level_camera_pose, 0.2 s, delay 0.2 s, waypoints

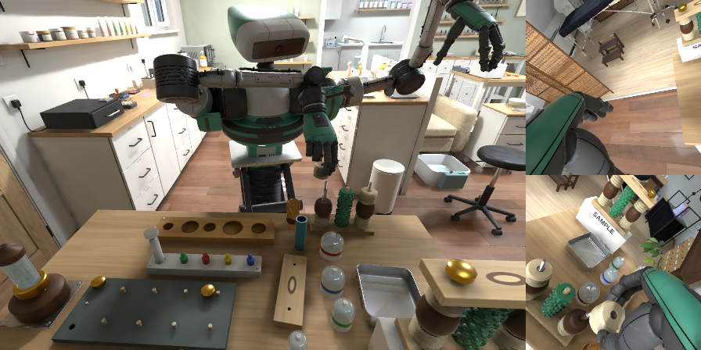R 150 326 587, 0 100 -1, 15 -1 -99, 36, tips 15 22 124, 24 72 126, 6 73 125, -10 43 56, -22 42 51. L 496 99 698, 0 100 0, -45 0 89, 96, tips 15 12 123, 21 -106 124, 4 -106 125, -13 -107 122, -28 -104 102. Base. Camera 530, -1 51 86, 100 2 0
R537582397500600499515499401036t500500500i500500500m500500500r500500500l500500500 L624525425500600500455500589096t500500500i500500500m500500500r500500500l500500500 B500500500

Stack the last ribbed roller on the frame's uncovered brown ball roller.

R540583394500600499515499401021t502525493i498486497m500487496r500499500l501499502 L624525425500600500456500590096
